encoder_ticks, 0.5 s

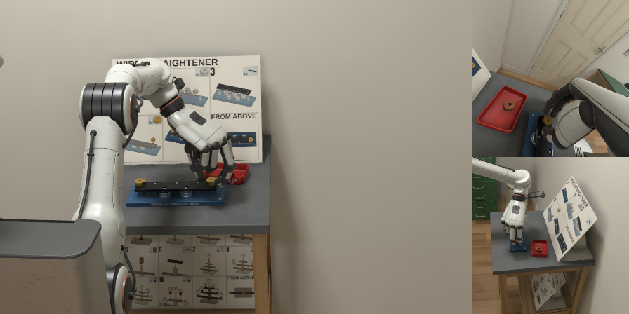R joints -2 36 72 -68 104 84, 686 -113 65, 1 0 -100, -30 -96 0, 29, tips 17 41 176, 35 89 177, 9 92 178, -15 61 81, -32 59 73. Torso joints 362. Camera -1057 -428 994, 89 13 -45, 12 -99 -4
2026,2454,2872,1280,3228,3003,29,17,41,176,35,89,177,9,92,178,-15,61,81,-32,59,73,362

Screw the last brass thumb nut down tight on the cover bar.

1955,2242,3148,1143,3055,3039,92,21,7,177,34,125,178,9,125,178,-14,58,93,-31,57,82,362
